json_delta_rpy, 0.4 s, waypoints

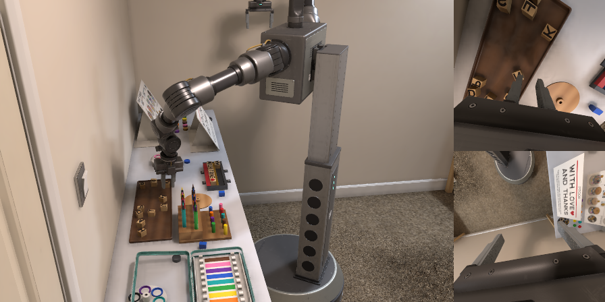R 342 -352 1389, 0 0 -100, 84 54 0, 110. L 419 454 853, 13 -4 -99, -67 -74 -6, 28. Base. Camera -449 1698 1706, 39 -82 -42, -90 -43 -1

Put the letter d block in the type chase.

{"right": {"position": {"x": 0.2, "y": -0.2, "z": -0.1}}, "left": {"position": {"x": 22.4, "y": 114.3, "z": -8.5}, "rotation": {"roll": 0.7, "pitch": -0.9, "yaw": 5.4}}, "base": {"forward": 0.1, "left": 0.0, "turn_left": 0.0}}
